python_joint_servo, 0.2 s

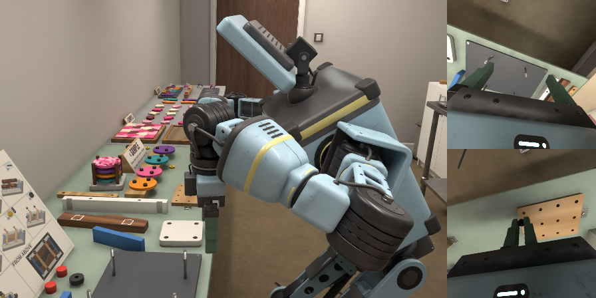R joints 105 64 -72 135 88 -98 78, 377 -263 58, 0 0 -100, 14 99 0, 12. L joints 136 76 -80 118 106 -110 45, 401 384 202, 0 0 -100, 0 100 0, 110. Torso joints 353. Base. Camera 448 1102 604, -10 -94 -32, -100 10 2
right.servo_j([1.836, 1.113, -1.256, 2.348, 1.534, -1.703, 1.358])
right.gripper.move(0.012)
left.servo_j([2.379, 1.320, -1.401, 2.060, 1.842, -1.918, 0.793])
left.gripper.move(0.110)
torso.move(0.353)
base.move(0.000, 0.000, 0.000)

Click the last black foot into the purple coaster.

right.servo_j([1.900, 1.197, -1.235, 2.284, 1.608, -1.727, 1.222])
right.gripper.move(0.000)
left.servo_j([2.381, 1.318, -1.399, 2.059, 1.844, -1.920, 0.795])
